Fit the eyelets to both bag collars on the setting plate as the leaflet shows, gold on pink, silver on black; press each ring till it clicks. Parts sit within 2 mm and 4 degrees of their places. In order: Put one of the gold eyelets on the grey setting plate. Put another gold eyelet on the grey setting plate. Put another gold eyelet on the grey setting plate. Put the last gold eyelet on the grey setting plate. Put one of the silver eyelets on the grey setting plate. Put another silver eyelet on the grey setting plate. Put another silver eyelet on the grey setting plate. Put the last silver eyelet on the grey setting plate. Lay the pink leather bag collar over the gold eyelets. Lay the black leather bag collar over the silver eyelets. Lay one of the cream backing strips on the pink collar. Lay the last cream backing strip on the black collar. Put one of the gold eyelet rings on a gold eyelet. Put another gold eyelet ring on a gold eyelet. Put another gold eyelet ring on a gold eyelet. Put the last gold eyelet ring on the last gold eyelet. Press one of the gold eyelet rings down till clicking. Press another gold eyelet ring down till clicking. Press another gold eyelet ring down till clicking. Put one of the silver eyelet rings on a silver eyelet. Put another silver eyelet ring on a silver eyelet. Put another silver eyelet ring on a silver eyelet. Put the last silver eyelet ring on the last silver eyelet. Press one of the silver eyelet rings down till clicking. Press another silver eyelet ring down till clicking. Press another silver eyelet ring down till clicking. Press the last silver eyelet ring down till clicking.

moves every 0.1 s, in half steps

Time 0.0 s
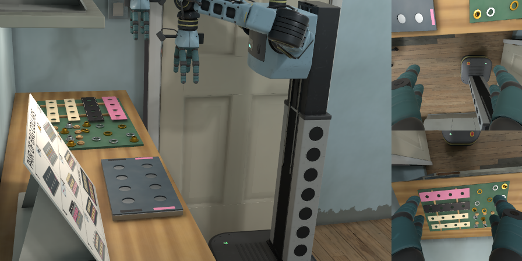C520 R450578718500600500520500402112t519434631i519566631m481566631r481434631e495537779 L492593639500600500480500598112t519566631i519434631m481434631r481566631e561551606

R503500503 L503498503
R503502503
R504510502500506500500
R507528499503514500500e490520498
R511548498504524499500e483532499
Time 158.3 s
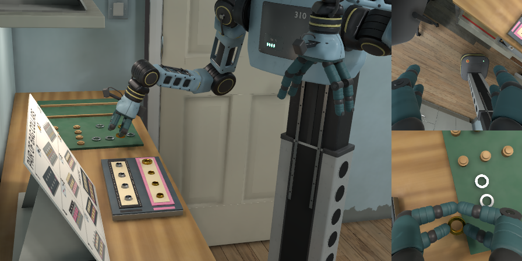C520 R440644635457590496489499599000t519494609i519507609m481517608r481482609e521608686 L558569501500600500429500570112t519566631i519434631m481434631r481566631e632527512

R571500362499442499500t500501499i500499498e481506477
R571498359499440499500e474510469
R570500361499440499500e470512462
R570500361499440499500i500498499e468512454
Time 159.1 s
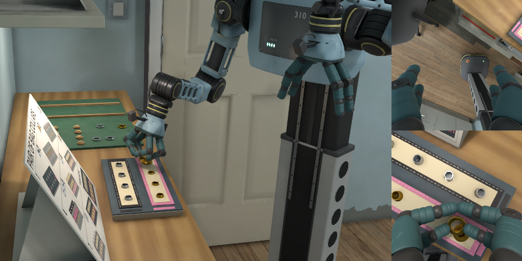C520 R464645587469591471429499570000t519495608i519508608m481517608r481482609e511611671 L558569501500600500429500570112t519566631i519434631m481434631r481566631e632527512

R542506422499466499500
R526506454499480499500
hold
hold
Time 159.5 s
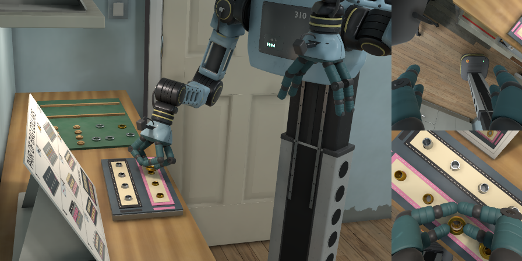C520 R469646576474591466419499559000t519495608i519508608m481517608r481482609e509612665 L558569501500600500429500570112t519566631i519434631m481434631r481566631e632527512

hold
hold
Ri500499499
hold
R499504501
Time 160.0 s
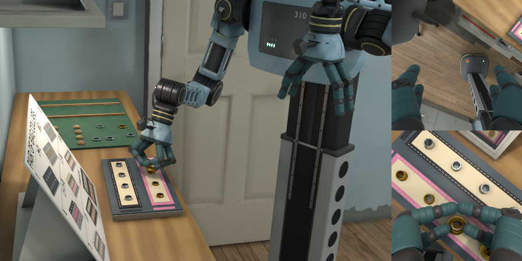C520 R469646576475591466419500558000t519495608i519508608m481517608r481482609e509612665 L558569501500600500429500570112t519566631i519434631m481434631r481566631e632527512

R497508503
R499510501
R500512503
R500512503
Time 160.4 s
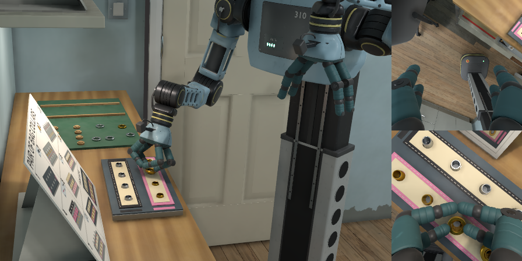C520 R469648576475591466419500558000t519495608i519508608m481517608r481482609e510612665 L558569501500600500429500570112t519566631i519434631m481434631r481566631e632527512

R500510503i500498499
hold
hold
hold
R501508501
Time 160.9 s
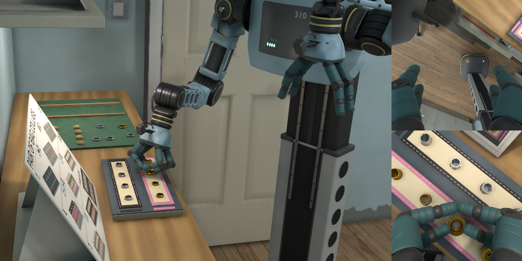C520 R469649576475591466419500558000t519495608i519508608m481517608r481483609e510612665 L558569501500600500429500570112t519566631i519434631m481434631r481566631e632527512

R501516501
R500522503
R500528503r500502500
R500530503
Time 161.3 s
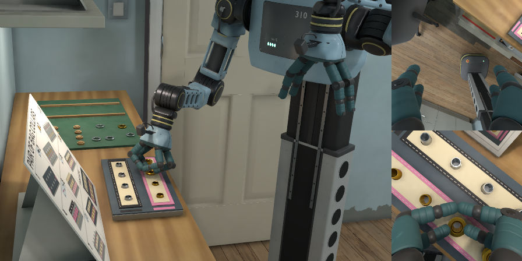C520 R469649576475590466419499558000t519495608i519508608m481518607r481483606e510612665 L558569501500600500429500570112t519566631i519434631m481434631r481566631e632526512

Rm500498501
R500528506
R500526506
R500520506
R500510506
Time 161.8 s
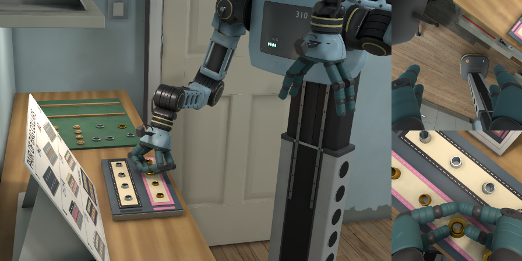C520 R469650576475591466419500558000t519495608i519508608m481518605r481483605e510612664 L558569501500600500429500570112t519566631i519434631m481434631r481566631e632526512

R498502504
R500498503
R500498503
hold
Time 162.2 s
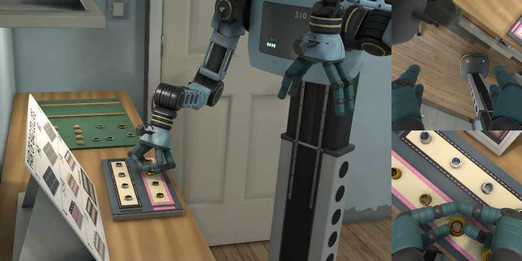C520 R469649576475591466419500558000t519495608i519508608m481518607r481483607e510612665 L558569501500600500429500570112t519566631i519434631m481434631r481566631e632527512

hold
hold
R500502503t500498501i500501500m500499501r500501501
R500500503t500490502i500509502m500503502r500497502
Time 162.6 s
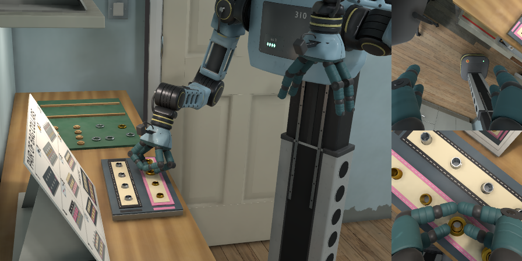C520 R469649576475591466419500558000t519493609i519508609m481518608r481483608e510612665 L558569501500600500429500570112t519566631i519434631m481434631r481566631e632527512

R500498503t500482503i500518503m500508503r500492503
R498494504t500480503i500519503m500510504r500490504
R490482510499502499500m500509503r500490503
R477470522499506499500r500495502
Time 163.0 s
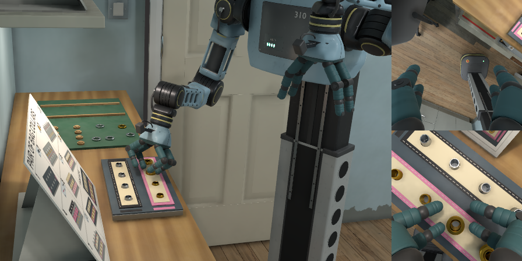C520 R468647577475591466419500559037t519473612i519526612m481527612r481473612e510612665 L558569501500600500429500570112t519566631i519434631m481434631r481566631e632527512

R445472549499516501500t500498499i500502500m500502500e481492523
R415484576500526500500t500500499e479488536
R391494594500534500500e479486539
R381500604500536500500e480486535
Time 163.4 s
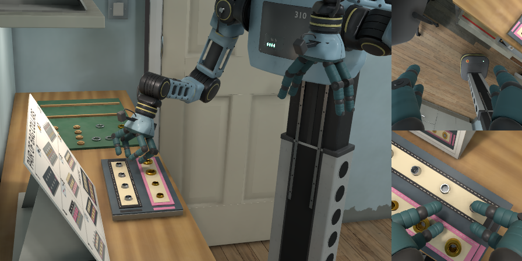C520 R453645589470591470429501571038t519473611i519527612m481527612r481472612e507610670 L558569501500600500429500570112t519566631i519434631m481434631r481566631e632527512

R376500608500538500500e479486530
R375500609501538501500e477484525
R375498609501538501500e473484517
R375498609501540501500e467484512
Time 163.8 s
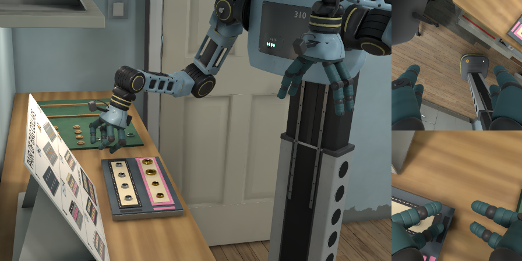C520 R431645608465591477447501585038t519473611i519527612m481527612r481472612e503607675 L558569501500600500429500570112t519566631i519434631m481434631r481566631e632526512

R376498608501540501500e462482506
R376498608501540501500
R376500608500538503500
R376500608500538503500
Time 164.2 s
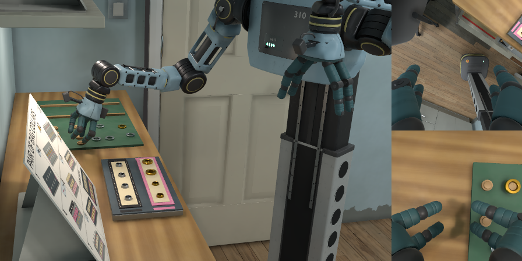C520 R409645626460591485468501595038t519473611i519527612m481527612r481472612e496604676 L557569501500600500429500570112t519566631i519434631m481434631r481566631e632527512

R379498605501538501500
R386500598501536501500
R405502583501530501500
R430506563501522501500
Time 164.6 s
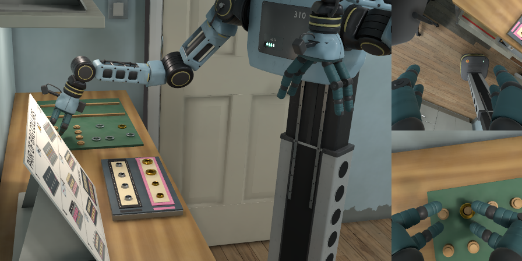C520 R390645642459591494487501599038t519473611i519527612m481527612r481472612e486599672 L557569501500600500429500570112t519566631i519434631m481434631r481566631e633527512

R459502538501514501500
hold
R497498506
hold
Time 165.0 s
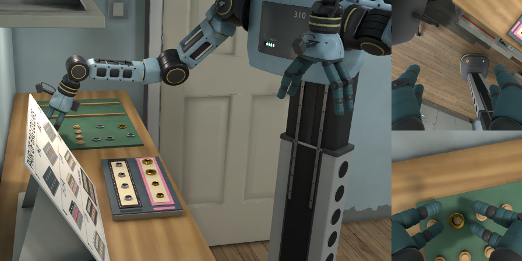C520 R386646646458591496491501600038t519473611i519527612m481527612r481472612e483596671 L557569501500600500429500570112t519566631i519434631m481434631r481566631e633527512

hold
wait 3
R501498499
hold
hold
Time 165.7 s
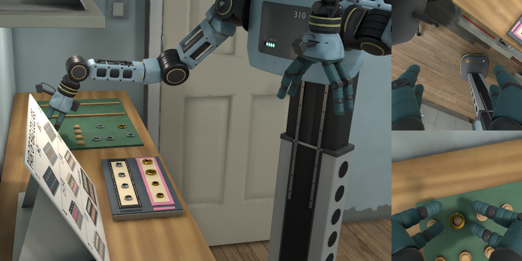C520 R386646646458591496491500600038t519473611i519527612m481527612r481472612e483596671 L557569501500600500429500570112t519566631i519434631m481434631r481566631e633527512

hold
R501508501t500503498i500497498m500497498r500502498
R501518501
R501524501i500497498m500497498r500502498
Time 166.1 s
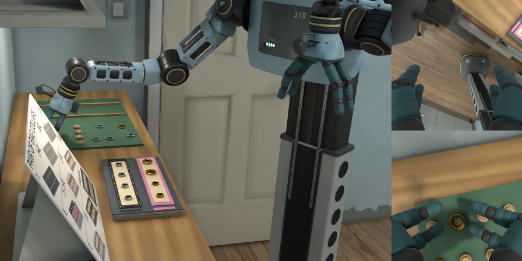C520 R386648646458591496491500600034t519475610i519525610m481525610r481474611e483596670 L557569501500600500429500570112t519566631i519434631m481434631r481566631e633527512

R503526500t500504499i500497499m500497499r500503498
R503522500t500505499i500497499m500497499r500503498
R503514500t500505500i500496500m500496500r500504499
Rt500505500i500495499m500495499r500505499
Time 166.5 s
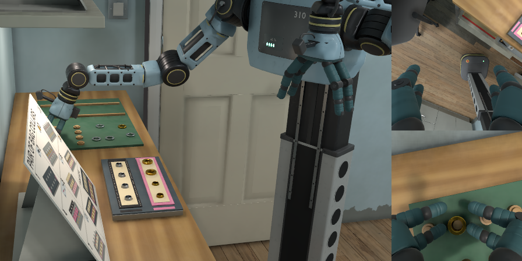C520 R386651646458591496491500600025t519481609i519522609m481522609r481477609e483597669 L557569501500600500429500570112t519566631i519434631m481434631r481566631e633527512

R503502500t500505500i500495500m500495500r500505500
Rt500505500i500495500m500495500r500505500
Rt500505500i500495500m500495500r500505500
Rt500505500i500495500m500495500r500505500
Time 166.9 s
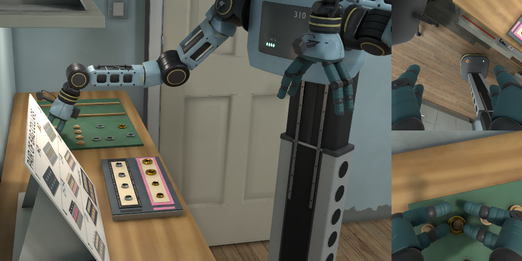C520 R386652646458591496491500600013t519487609i519516609m481517609r481482609e483597669 L557569501500600500429500570112t519566631i519434631m481434631r481566631e633527512

Rt500505500i500495500m500495500r500505500
Rt500505500i500495500m500500499r500500499
Rt500505500i500495500r500500499
Rt500505500i500495500
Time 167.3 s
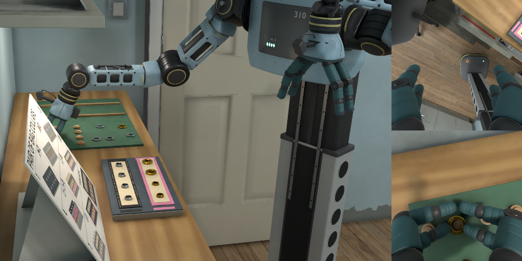C520 R386652645458591496491500600001t519493609i519510609m481517609r481483609e483597669 L557569501500600500429500570112t519566631i519434631m481434631r481566631e632527512

Rt500504500i500495500
Ri500495500
Rt500501499i500498499m500498499r500502499
R501496501t500502499i500498498m500496499r500504499
R501494501e497496506
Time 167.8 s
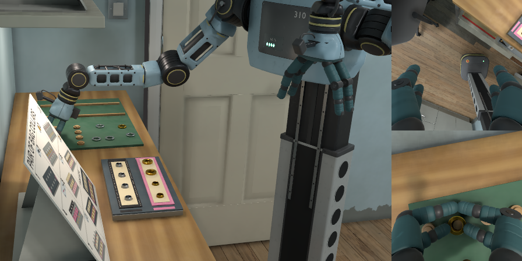C520 R386652645458591496491500600000t519495609i519508609m481517609r481483609e483597669 L557569501500600500429500570112t519566631i519434631m481434631r481566631e632527512

R501492501t500502499i500498498
R501492501
R501490501m500496498r500503498
R503488500
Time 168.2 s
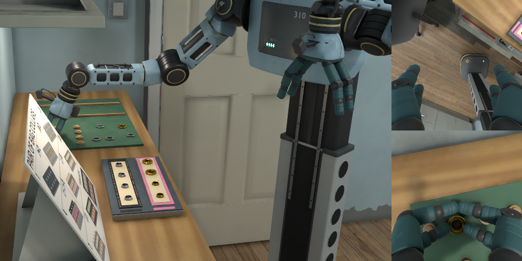C520 R386650645458591496491500600000t519495609i519508609m481517610r481483610e482596670 L557569501500600500429500570112t519566631i519434631m481434631r481566631e633527512

R512476492500498500500
R525464480500494500500
R554466452499484501500
R583476422500474500500
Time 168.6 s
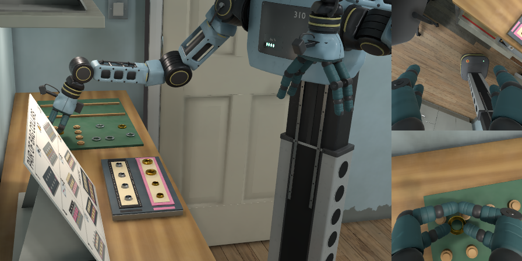C520 R391645640458590494486500599000t519495609i519508609m481517610r481483610e485598672 L557569501500600500429500570112t519566631i519434631m481434631r481566631e632527512

R607490400500466500500t500501499
R617496388500462500500e549530509
R620500385499460499500i500498498
R621500384499460499500
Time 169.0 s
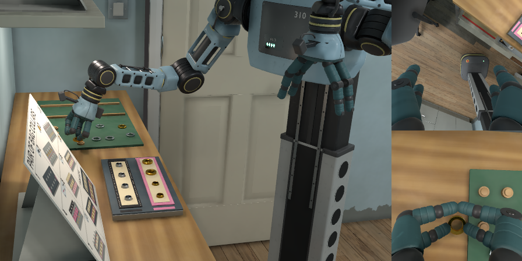C520 R411644621459590485465500593000t519495609i519508609m481517610r481483610e494603674 L558569501500600500429500570112t519566631i519434631m481434631r481566631e632527512

R621502384499460499500
R621500384499460499500t500500499
R621500384500460497500e523516478
R621500384500460497500e518514472
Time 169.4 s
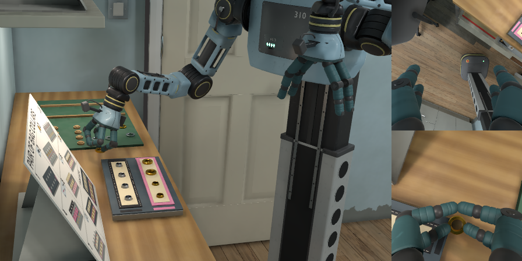C520 R432645601464590477444499583000t519495609i519508609m481517610r481483610e500607672 L558569501500600500429500570112t519566631i519434631m481434631r481566631e632527512

R621500384499462499500e515512467
R621500384499462499500
R621498381499460499500
R620498382499460499500
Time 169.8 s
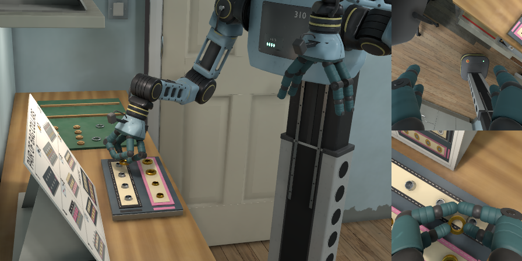C520 R452645580471591469427499568000t519495608i519508609m481517610r481483610e503610665 L558569501500600500429500570112t519566631i519434631m481434631r481566631e632526512

R617500388499460499500
R610502395499464499500
R592506411499470499500e509502448
R572506433497476500500
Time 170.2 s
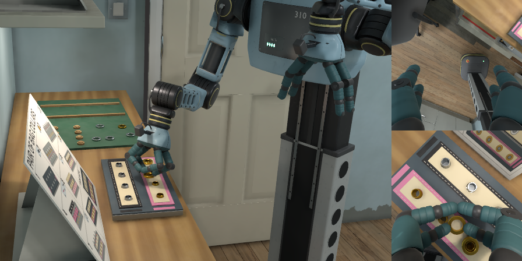C520 R470645563478591464415500552000t519495608i519508609m481517610r481483610e506611655 L558569501500600500429500570112t519566631i519434631m481434631r481566631e632526512

R541504462
R520502484t500501500
R506500497
R501500501500498500500
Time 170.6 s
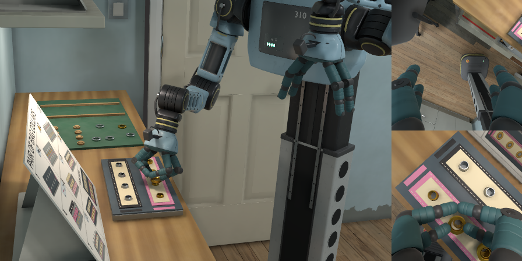C520 R474646559479590463412500548000t519495609i519508609m481517610r481483610e507611652 L558569501500600500429500570112t519566631i519434631m481434631r481566631e633527512

hold
Rt500502499
R498500504
R496500504
R496502504t500501499
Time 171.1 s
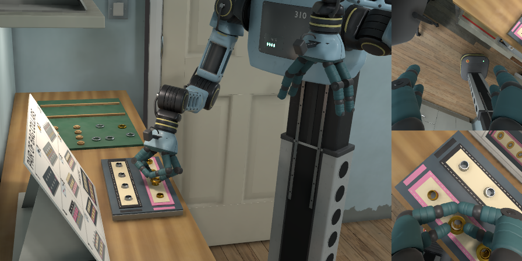C520 R474646559479591463412500548000t519495609i519508609m481517610r481483610e507611652 L558569501500600500429500570112t519566631i519434631m481434631r481566631e633527512

R497502503
R499504501
R500508503
R500510503
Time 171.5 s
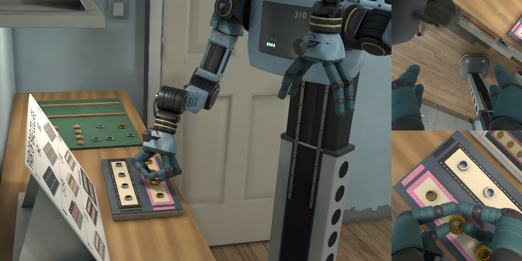C520 R474647559479591463412500548000t519495609i519508609m481517610r481483610e507611652 L558569501500600500429500570112t519566631i519434631m481434631r481566631e633527512

R500512503
R500508503
hold
R500502503i500499499
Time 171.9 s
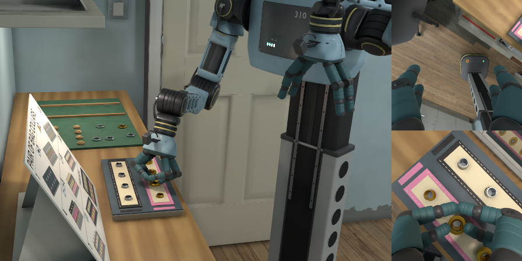C520 R474649559479591463412500548000t519495608i519508609m481517610r481483610e507611652 L558569501500600500429500570112t519566631i519434631m481434631r481566631e632526512

hold
hold
R500508503
R500516503
